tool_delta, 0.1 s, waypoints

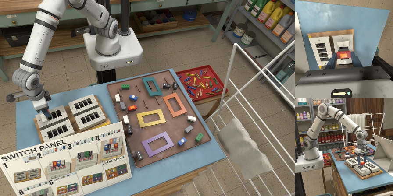R -391 818 480, 0 100 0, -51 0 86, 44. Base. Camera 1779, 8 81 58, 99 -10 0

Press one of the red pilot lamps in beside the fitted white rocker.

R501500509500500499491 B500500500
